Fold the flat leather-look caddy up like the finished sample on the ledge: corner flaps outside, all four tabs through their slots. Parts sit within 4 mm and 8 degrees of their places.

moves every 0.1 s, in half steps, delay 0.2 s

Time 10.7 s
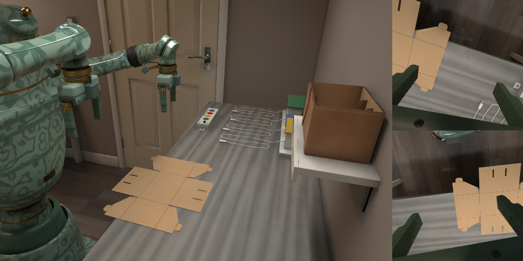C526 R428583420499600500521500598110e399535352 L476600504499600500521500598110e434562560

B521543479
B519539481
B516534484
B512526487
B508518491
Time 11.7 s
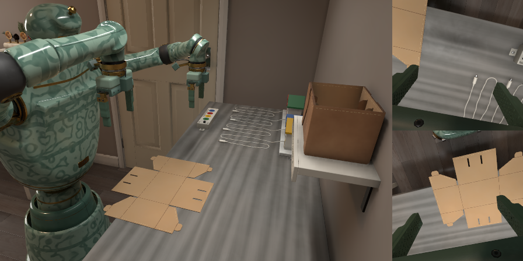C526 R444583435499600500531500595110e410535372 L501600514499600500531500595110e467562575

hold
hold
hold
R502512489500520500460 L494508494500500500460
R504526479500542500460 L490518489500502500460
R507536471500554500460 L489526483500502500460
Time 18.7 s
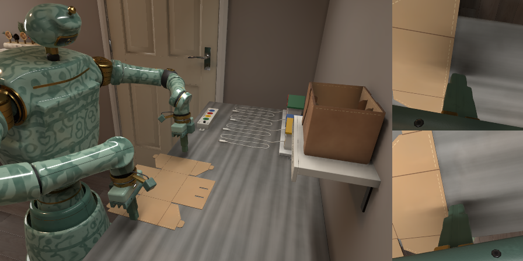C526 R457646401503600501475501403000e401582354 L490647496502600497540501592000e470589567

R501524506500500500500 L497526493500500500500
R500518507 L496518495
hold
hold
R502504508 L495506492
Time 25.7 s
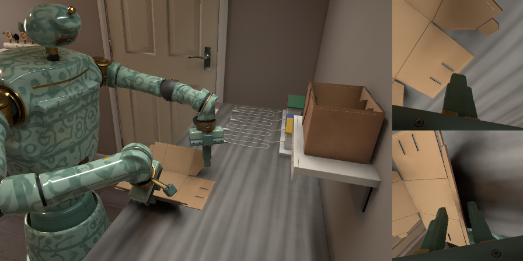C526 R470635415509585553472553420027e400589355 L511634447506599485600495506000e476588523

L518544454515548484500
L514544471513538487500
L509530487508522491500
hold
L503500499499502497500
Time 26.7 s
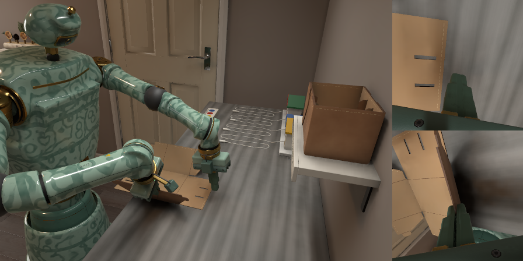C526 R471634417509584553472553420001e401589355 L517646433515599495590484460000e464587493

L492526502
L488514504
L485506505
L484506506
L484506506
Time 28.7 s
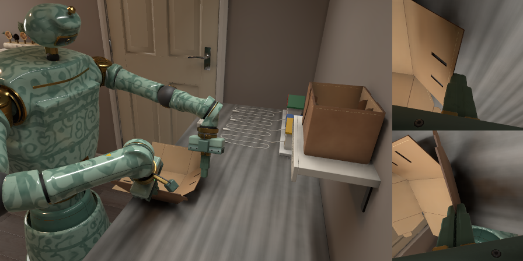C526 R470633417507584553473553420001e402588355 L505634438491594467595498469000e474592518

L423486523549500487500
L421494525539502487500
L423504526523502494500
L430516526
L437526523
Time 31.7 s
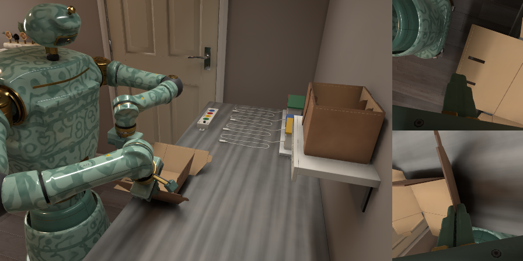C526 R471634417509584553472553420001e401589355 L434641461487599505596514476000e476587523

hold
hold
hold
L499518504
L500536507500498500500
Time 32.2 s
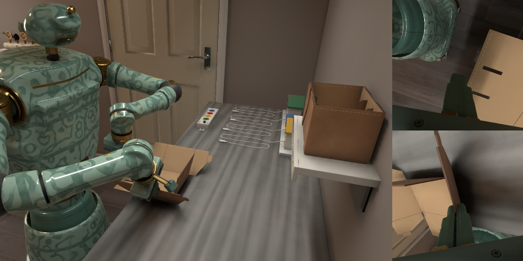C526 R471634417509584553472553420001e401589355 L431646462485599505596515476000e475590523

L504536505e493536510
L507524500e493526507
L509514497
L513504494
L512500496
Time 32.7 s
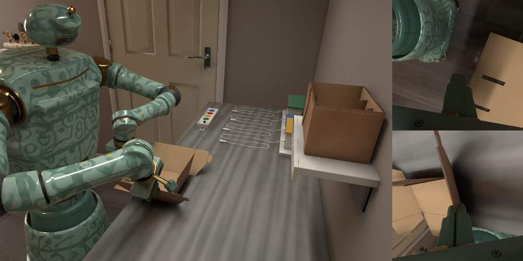C526 R471634417509584553472553420001e401588355 L433653463485599505596516477000e474597525

L512498496
L509494497
L507492497
L504488498498500499500
L502484497494500501500
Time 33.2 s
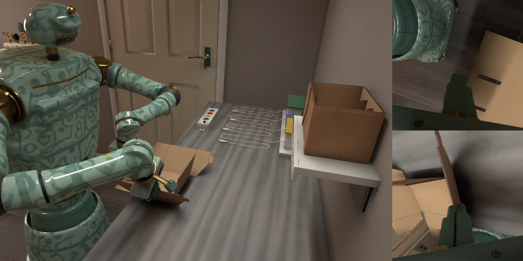C526 R471633416510585552472553420001e401588355 L435652462485599506596516477000e474596525

L504480498486498503500
L505478496478496505500
L507472497468496505500
L511468498462498504500
L517462497460506500500
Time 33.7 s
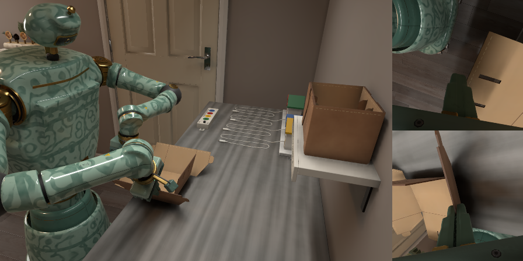C526 R471633416510585552472553420001e401588355 L435648462481598494596517477000e474597530

L523456494461510494500e486526565
L531454489473508487500
L538454486488504482500
L546456485506502483500
L551460483524500485500
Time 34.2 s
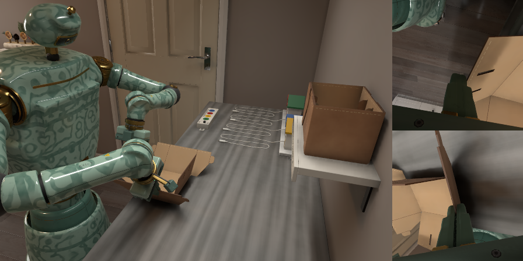C526 R471633416510585552471553420001e401589355 L440638460484593466595505468000e472602546

L565472478541498484500
L574484474549498484500
L579492475538500486500
L575502477520500491500
L571516479508500495500e495512475
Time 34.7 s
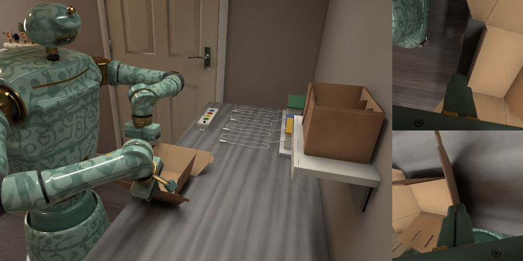C526 R471634416510584553472553420001e401589355 L459630454498600497595501468000e477580526

L565526481e494530484
L554536483
L545542486
L533542490
L522536493
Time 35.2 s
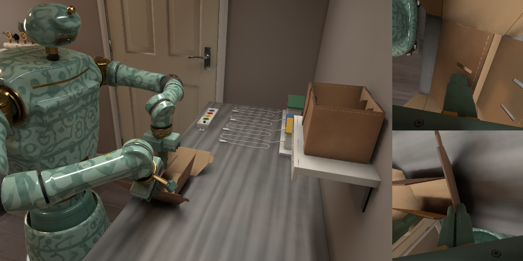C526 R471634417510584553472553420001e401589355 L475638449499600500595501468000e476586521

L512524496
L503506499
L488482504
L476462508
L464454512
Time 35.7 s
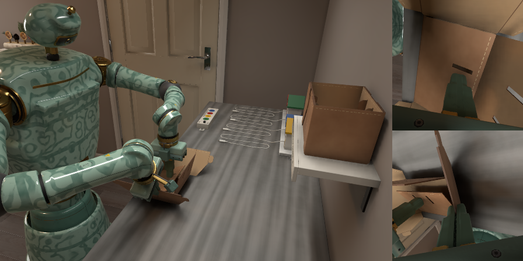C526 R471634417510584553472553420001e401589355 L478643448500600500595500468000e475590520

L455450514
L456436512
L464428512500496500500
L465444510500482500500
L462472506501466503500
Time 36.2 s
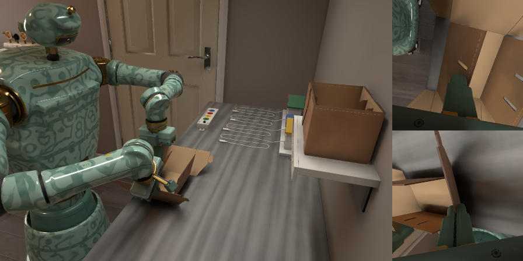C526 R471634417510584553472553420001e401589355 L468629451501600500595499468000e477580523

L456486502501454503500
R498500503497498501500 L450488496499446502515e497468486
R501496510487498506500 L442486486499436502500e493464474
R504490519472500510500 L439486479499430502500e488456464
R508488524465500513500 L437488468500424500500e483452453
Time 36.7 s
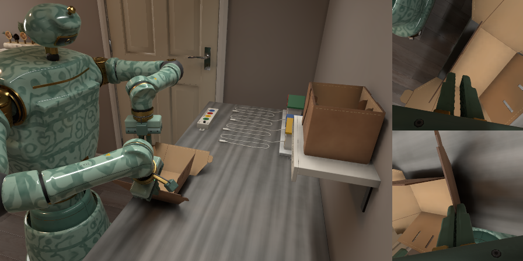C526 R471633417508586550472550418001e403588356 L455622451500600500599500512015e477567520

R508490524464500512500 L439492462499420502500
R508492524464500512500 L441494455499420502500
R506494523466500511500 L449496454499426502500
R508496524466500511500 L455498456499432502500
R506498523467500510500 L463502462497440501500
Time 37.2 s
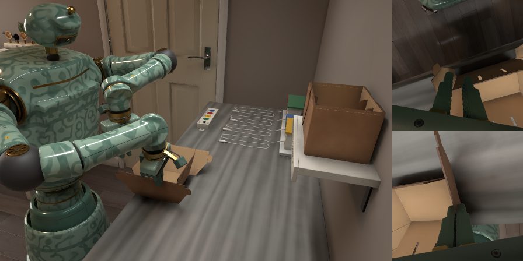C526 R473631423499597523468521407001e416579364 L441620442500600501573499569015e472556509

R505500515480500506500 L471508467497450501500
L478512471497460501500
R500500500500500500500 L488508482500476500500
hold
hold
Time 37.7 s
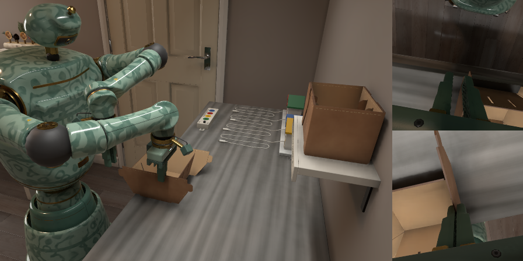C526 R474631427493600504468502405001e425571375 L433622433500600500532500595015e463549496

L499500502
hold
hold
L499498502
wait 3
L498520499500500500503
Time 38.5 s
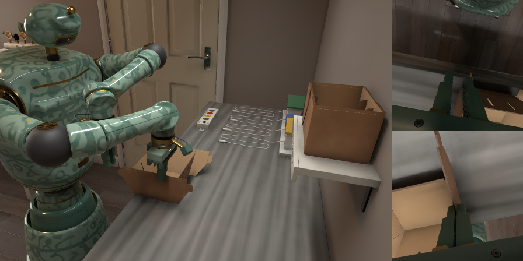C526 R474631427493600505468502405001e425571375 L433622433500600500532500595015e463549497

L497542498
L498552499
L501546503e508536495
L503534514
L506518523
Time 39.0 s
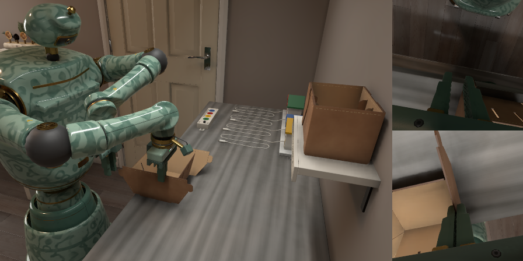C526 R474631427493600505468502405001e425571375 L433631433500600501532499595018e464555495

L508506524
L509502523
L511500517
L514500512
L517500506
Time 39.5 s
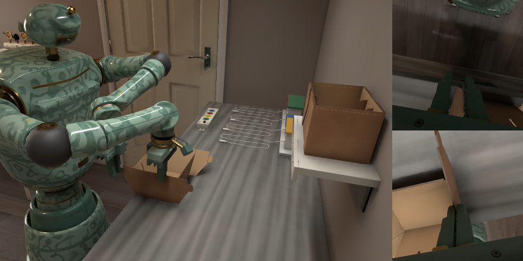C526 R474631427493600505468502405001e425572375 L435634438500600500532500595018e467557499

L518500502
L518498498
L516498494
L513498494
L510498495
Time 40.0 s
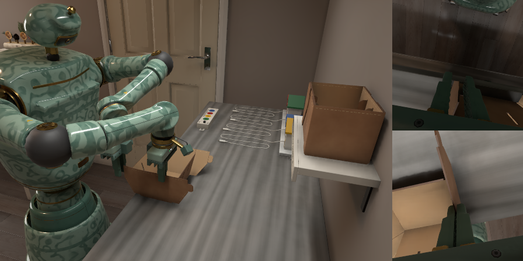C526 R474631427493600505468502405001e425572375 L439634439500600500532500595018e469557501

hold
hold
L500500500500500500482
hold
hold
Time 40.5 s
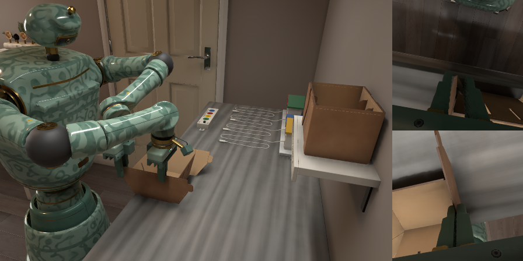C526 R474631427493600505468502405001e425571375 L441634438500600500532500595018e469558501

L498500499498500499500
hold
hold
L498498499497500501540
L498498499497500501540
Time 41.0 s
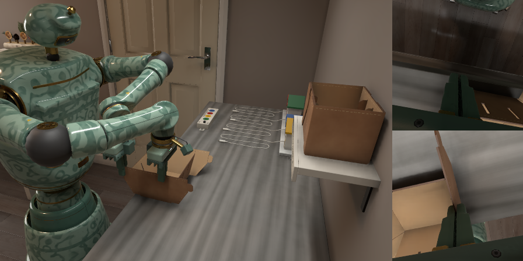C526 R474631427493600504468502405001e425571375 L441634438500600501532499595002e469557501

L498500499498502499540
L500500500498502499540
L500500500500500500533
hold
L501498503498502499500
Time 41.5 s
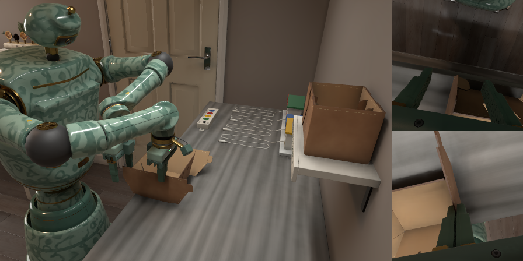C526 R474631427493600504468502405001e425571375 L441634438500600500532500595076e469558501

L505498515497518493500
L514498526494536487500
R498500499503500499500 L527498525495540490500
R498500499504500498500 L536500519498536496500
L533500507501522498500
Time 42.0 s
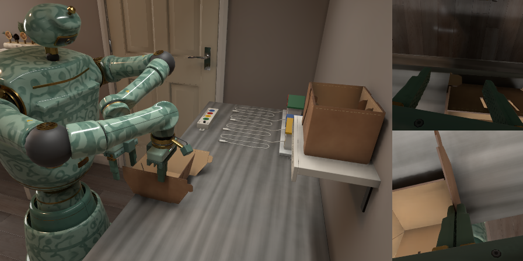C526 R474631427493600505468503405001e425572375 L444634442506600496550500586076e471558507

L528500501503512499500
L516500501500506500500
R500500500500500500500 L508502503500508500500
L503502509497516498500
L502502516496524495496
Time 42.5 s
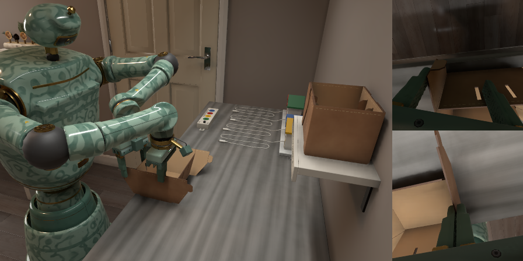C526 R474631426494600507468504405001e425572374 L450633443506600496561500579076e473560510

L503502517496522495500e511518527
R498500499 L506502513498514499488e509516520
L507502512500508500500
L506502509500502500491
L505502508499488502500
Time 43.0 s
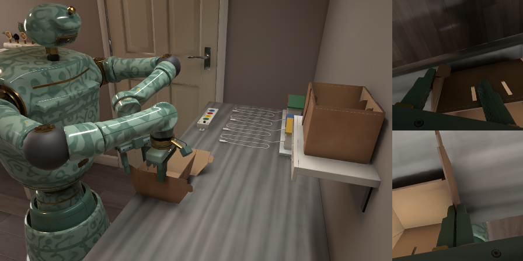C526 R474631427494600507467505406001e425572374 L451634446508599493574499568063e475563515

L503502507499474502492
L501502506499460502500
L501502503499456502496
L500500500500470500500
hold
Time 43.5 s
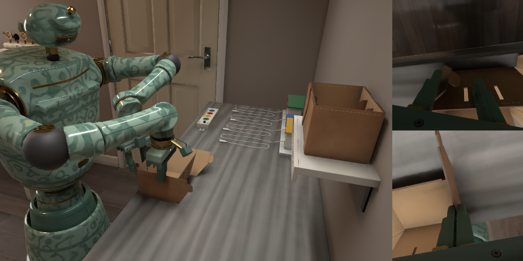C526 R474631427494600507467504406001e425572374 L452634447509599494556500583042e474560515

L500498500500496500500
hold
hold
R499500502497500501500 L500500500500500500483
R498500503496500502500 L503500499
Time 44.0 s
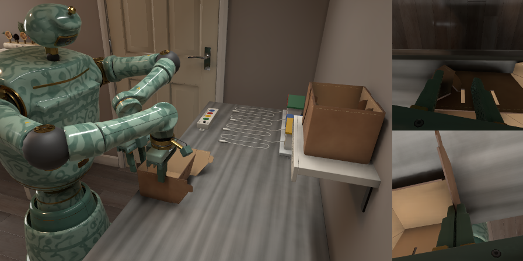C526 R474631426494600507467504406001e425572374 L452634447509599495550500586042e474559514

L504500498
L506500494
L506500494501504498500
L507498497501510498500
L507498500500510500500
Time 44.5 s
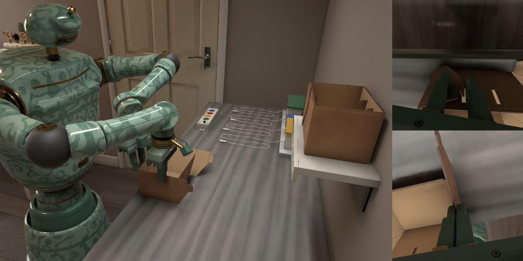C526 R474631427493600505467503406001e425572375 L453634446509599495551500586025e474559514

L507500500
R499500502 L504500498498494499500
R499500502497498501500 L502500497498482499500
L502498497500476500500
R499500502497500501500 L503498499500478500500
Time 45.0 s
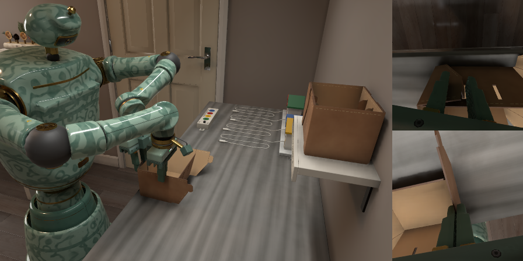C526 R474631427493600505468502405001e425571375 L454634446509599495550500586025e474560514

L500498500500486500500
hold
hold
hold
R499500502 L503498502498494499500
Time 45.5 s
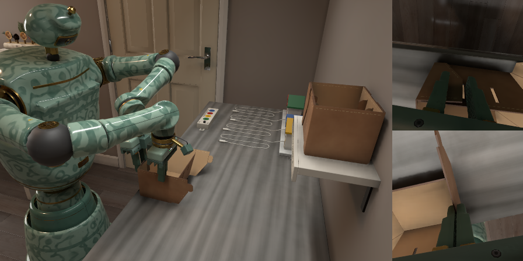C526 R474631427492600504467501405001e426571376 L455634446509600496541500591025e474558513

R499500502497500501500 L504498505498484499500
L503498502500476500500
L504500498500470500500
L505500496500468500500
R499500502 L505500496499470497500
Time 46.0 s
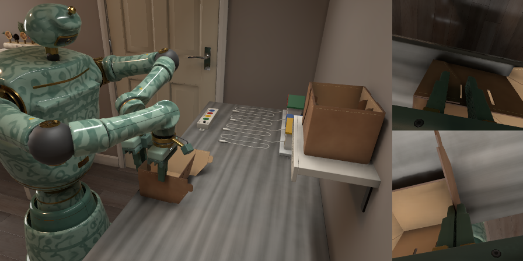C526 R474631427492600502467500406001e426571376 L455634446509600497529500596025e473557513

L505500496499480497500
L506500499501494498500
L501500503500518500500
R495500504500498500529 L497496505498534499500
L492484505498526499500
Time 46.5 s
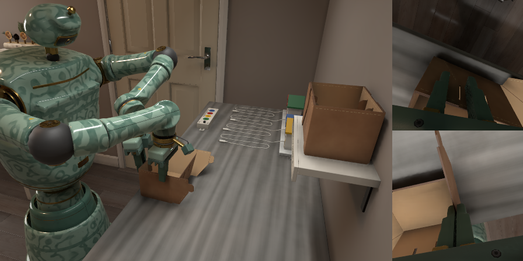C526 R475631427492600503467500406001e426571376 L455634446510600499517500598025e472555512

L491468503501512498500
L494454501e496476507
L498450499500500500505
R500492500 L503458492
R500482500 L506472483501500498500
